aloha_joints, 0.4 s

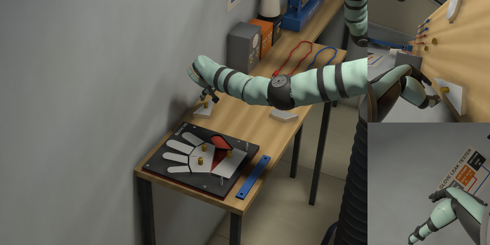R joints 44 15 -14 138 26 -91 149, 480 -73 482, 59 79 17, 81 -59 -5, 81, tips 13 -10 103, 18 89 104, 3 89 105. L joints 64 30 -51 44 122 -67 -86, 640 129 66, 42 -9 -90, 21 98 0, 16, tips 13 -19 104, 13 -60 105, 6 -36 63. Torso joints 281. Base. Camera -44 1471 1096, 40 -69 -60, -87 -49 -2
[1.120, 0.527, -0.882, 0.766, 2.127, -1.172, -1.504, 0.20, 0.013, -0.019, 0.104, 0.013, -0.060, 0.105, 0.006, -0.036, 0.063, 0.770, 0.254, -0.238, 2.412, 0.456, -1.595, 2.593, 1.00, 0.013, -0.010, 0.103, 0.018, 0.089, 0.104, 0.003, 0.089, 0.105, 0.281, 0.000, 0.000, 0.000]

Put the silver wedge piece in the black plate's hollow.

[1.114, 0.522, -0.879, 0.762, 2.120, -1.161, -1.516, 0.20, 0.013, -0.019, 0.104, 0.013, -0.059, 0.105, 0.006, -0.036, 0.063, 0.770, 0.254, -0.238, 2.412, 0.455, -1.594, 2.592, 1.00, 0.013, -0.010, 0.103, 0.018, 0.089, 0.104, 0.003, 0.089, 0.105, 0.281, 0.000, 0.000, 0.000]
